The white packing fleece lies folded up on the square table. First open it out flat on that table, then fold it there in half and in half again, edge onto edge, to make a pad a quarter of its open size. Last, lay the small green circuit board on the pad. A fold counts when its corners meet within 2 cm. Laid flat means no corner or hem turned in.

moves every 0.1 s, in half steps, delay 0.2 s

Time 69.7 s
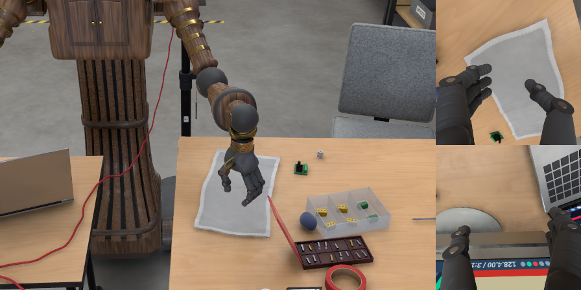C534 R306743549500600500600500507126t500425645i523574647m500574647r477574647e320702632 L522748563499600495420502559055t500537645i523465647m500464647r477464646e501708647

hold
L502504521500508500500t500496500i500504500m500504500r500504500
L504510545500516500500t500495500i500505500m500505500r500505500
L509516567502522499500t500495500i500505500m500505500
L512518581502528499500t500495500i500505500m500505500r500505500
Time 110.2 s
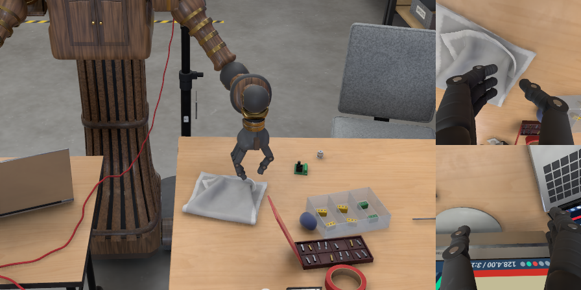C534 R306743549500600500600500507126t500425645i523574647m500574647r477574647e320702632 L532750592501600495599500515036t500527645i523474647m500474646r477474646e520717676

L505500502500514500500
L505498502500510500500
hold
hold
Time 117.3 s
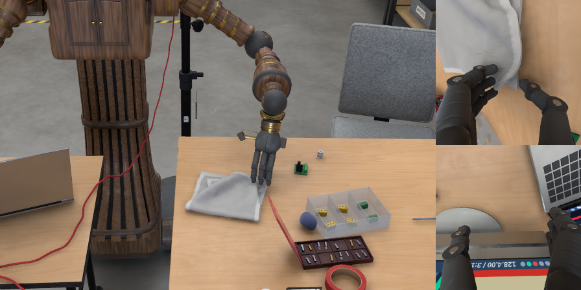C534 R306743549500600500600500507126t500425645i523574647m500574647r477574647e320702632 L542765604490593464525537589045t500530645i523471647m500467647r477471647e541703710

L497472499514494497500t500507500
L489460492519490497500t500502500
L481458489521484498500
L470466484521476501500t500498500
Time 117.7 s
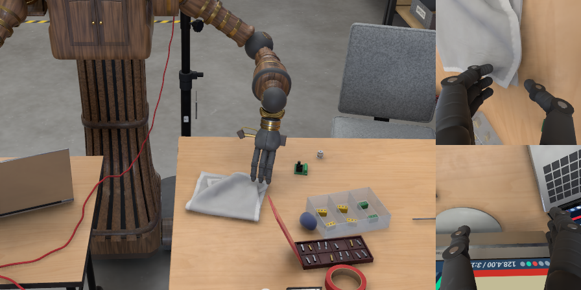C534 R306743549500600500600500507126t500425645i523574647m500574647r477574647e320702632 L542761604492595470522531593054t500537645i523466647m500466647r477467647e540704705

L462478481517470503500
L458486479513468503500
L460486478512468501500
L458486479512468501500
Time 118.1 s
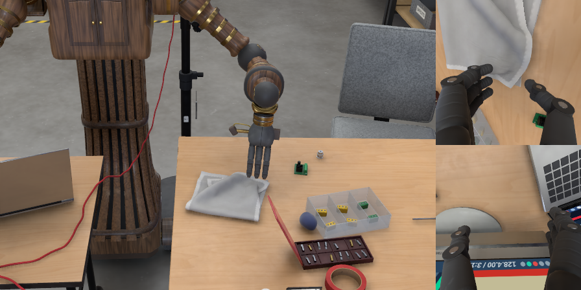C534 R306743549500600500600500507126t500425645i523574647m500574647r477574647e320702632 L535755600495598483504517598053t500536645i523466647m500466647r477466647e531713693

L458486479512466501500
L460486478512466501500
L460486478512468501500
L461486479504470500500
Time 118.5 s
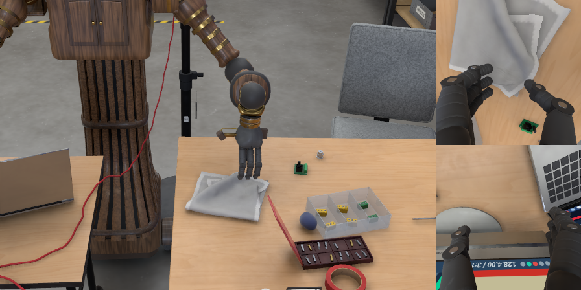C534 R306743549500600500600500507126t500425645i523574647m500574647r477574647e320702632 L526752596498600491478509597053t500536645i523466647m500466647r477466647e520719681

L462486483498472496500
L470490488494476496500
L478492491492482497500
L488496495
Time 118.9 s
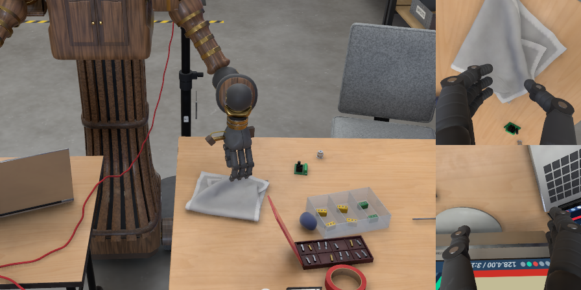C534 R306743549500600500600500507126t500425645i523574647m500574647r477574647e320702632 L518749591500600493457507590053t500536645i523466647m500466647r477466647e511723675

hold
hold
hold
L493516504504496500500
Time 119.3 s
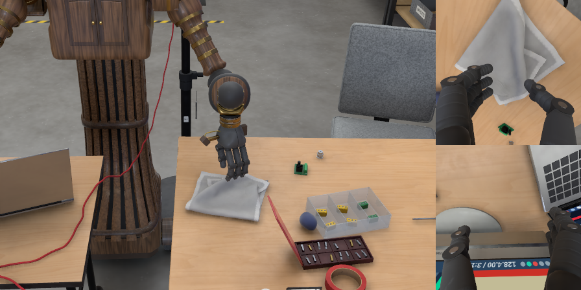C534 R306743549500600500600500507126t500425645i523574647m500574647r477574647e320702632 L516748590502599490452510587053t500536645i523466647m500466647r477466647e510723675

L487534504508492503500
L484544504510490502500
L486546503510490502500
L491538504507492501500
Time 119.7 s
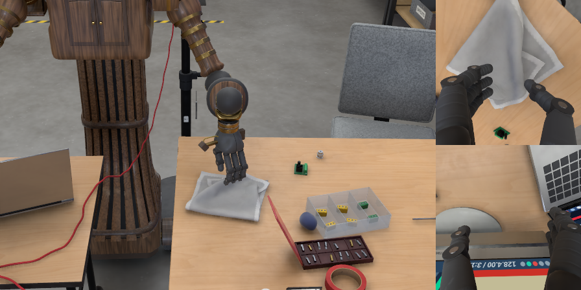C534 R306743549500600500600500507126t500425645i523574647m500574647r477574647e320702632 L513755591501600495448505585053t500536645i523466647m500466647r477466647e506725674

L495530503
L499526503
L501526502
L500526500500500500500
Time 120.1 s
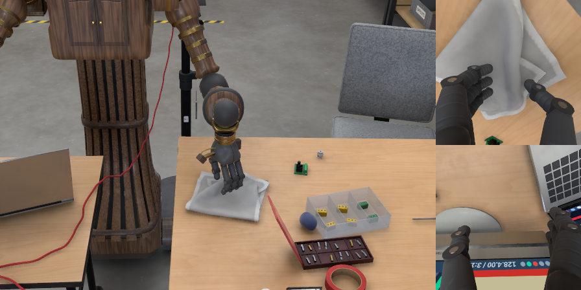C534 R306743549500600500600500507126t500425645i523574647m500574647r477574647e320702632 L512762592501600499445502583053t500536645i523466647m500466647r477466647e503727675

L498524501
L498514501
hold
hold
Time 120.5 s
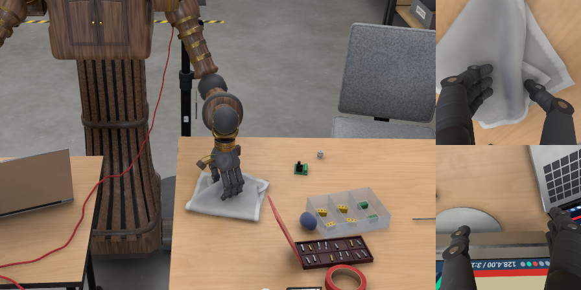C534 R306743549500600500600500507126t500425645i523574647m500574647r477574647e320702632 L512766592501600498445502583052t500536645i523466647m500466647r477466647e502728675

L500504500t500500501
Lt500505501i500495500m500496500r500495500
L499504503t500515501i500485500m500486500r500485500
L497504504t500526499i500473499m500474499r500473499
L498504505t500530498i500471498m500472498r500470498
L498504505t500528497i500475497m500476497r500475497
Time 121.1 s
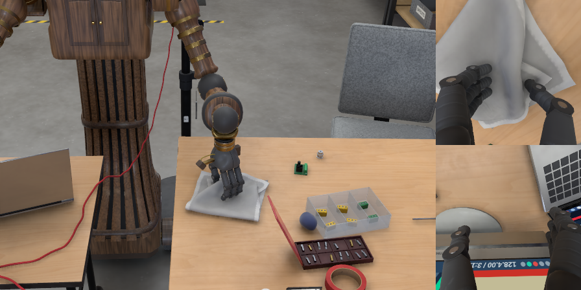C534 R306743549500600500600500507126t500425645i523574647m500574647r477574647e320702632 L512766592501600498445502583063t500540645i523460647m500459647r477460647e502728676

L496504506t500521496i500484497m500484497r500484497
L496504506t500515496m500492498
L497502508t500508497i500498499m500498499r500498499
L497502508t500489502i500504502m500505502r500505502
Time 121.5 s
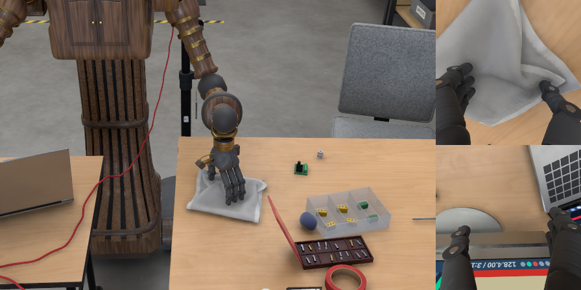C534 R306743549500600500600500507126t500425645i523574647m500574647r477574647e320702632 L511767593501600499445502583116t500566644i523432645m500433644r477432644e502728677

L496502506t500480503i500510503m500510503r500510503
L496500506501500502500t500475503i500512503m500512503r500513503
hold
L497504504t500486501i500507502m500507502r500507502
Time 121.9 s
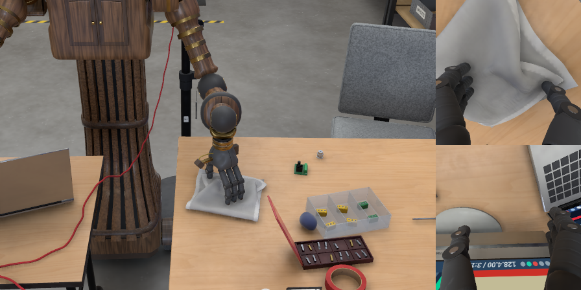C534 R306743549500600500600500507126t500425645i523574647m500574647r477574647e320702632 L510767594501600499445501583106t500560644i523435646m500437646r477436646e502729678

L498504505i500504501m500504501
L496504506
L496506506
L496506506
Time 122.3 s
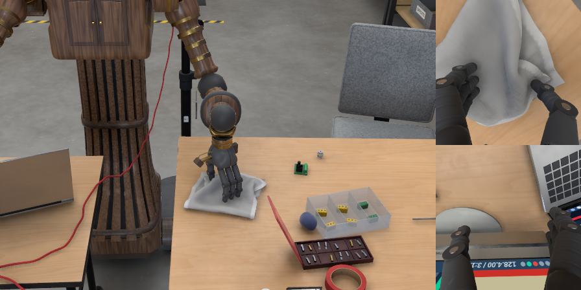C534 R306743549500600500600500507126t500425645i523574647m500574647r477574647e320702632 L510766595500600499445501583085t500546646i523442647m500443647r477442648e502729678

L496506506i500502500m500502500
L496506506t500501500m500501500r500502500
Lt500504500i500501500r500501500
Lt500506500i500499500m500499500
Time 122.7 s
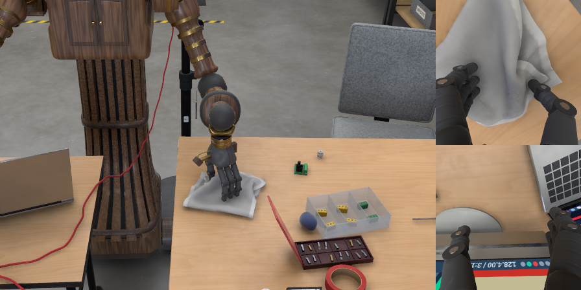C534 R306743549500600500600500507126t500425645i523574647m500574647r477574647e320702632 L509766596500600499445501583081t500542645i523443647m500444647r477443648e502729679

Lt500506500r500500499
Lt500506500
Lt500505500m500499500r500499500
Lt500505500i500499500
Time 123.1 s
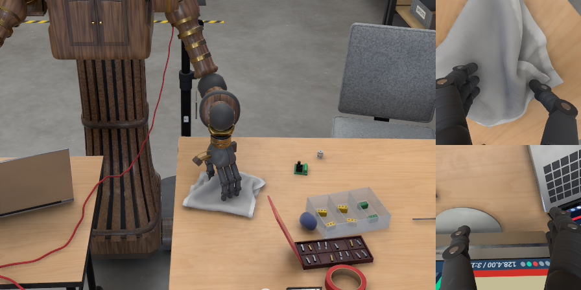C534 R306743549500600500600500507126t500425645i523574647m500574647r477574647e320702632 L509766596500600499445501583085t500546645i523442647m500443647r477442647e502729680

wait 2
Lt500505500i500498499m500498499r500499499
L499502503503500501500t500510500i500497499m500496499r500497499
L499502503503498501500t500514500i500496500m500495500r500496500
L497504504t500513500i500496500m500495500
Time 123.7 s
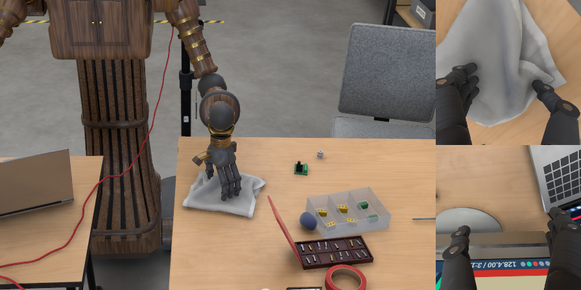C534 R306743549500600500600500507126t500425645i523574647m500574647r477574647e320702632 L509766596500600499445501583091t500551645i523441647m500442647r477441647e502729679

Lt500511499r500497500
L497502504t500508499i500498500m500498500
L497502504t500506499m500498500
L497504504501498502500
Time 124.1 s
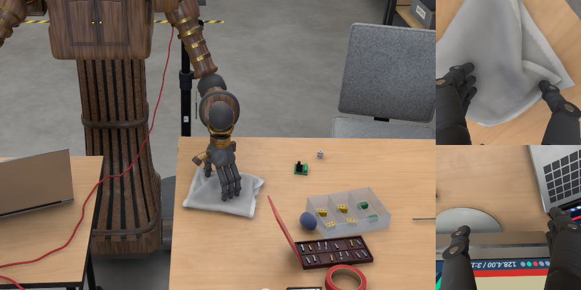C534 R306743549500600500600500507126t500425645i523574647m500574647r477574647e320702632 L508766597500600499444501583109t500564645i523437647m500437647r477437647e501730680

Lt500503499
L498502501i500501500
Lt500501500r500502501
Lt500497501
